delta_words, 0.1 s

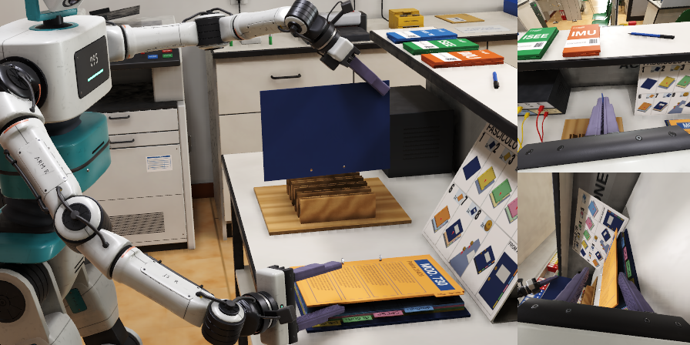R 108 707 1391, 75 12 65, 3 98 -21, 70. L 268 475 1939, 72 69 10, 19 -6 -98, 2. Base. Camera 786, -1 33 95, 100 4 0

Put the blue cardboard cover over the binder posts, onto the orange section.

R left 5 up 11 near 21 tipnear 1 tipleft 1 close 1 L left 6 down 8 near 42 tipnear 2 ccw 5 tipleft 1 close 2 B500500500
